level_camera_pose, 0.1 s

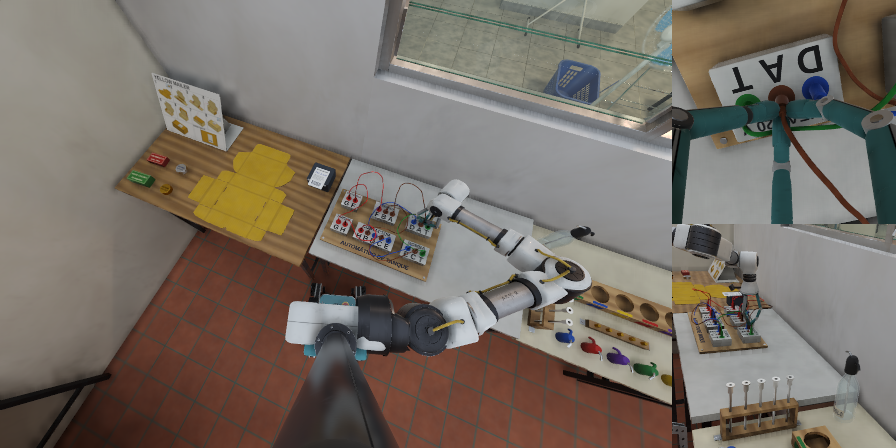R 409 1017 408, -1 100 4, -39 -4 92, 4, tips 0 -11 199, 8 4 200, -5 1 199. Base. Camera 1109, 0 93 36, 100 1 0
R602754352499600504461496592004t500500500i500500500m500500500 B500500500

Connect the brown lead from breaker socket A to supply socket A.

R602754352500600501461499592000t500505498i496494498m502498499
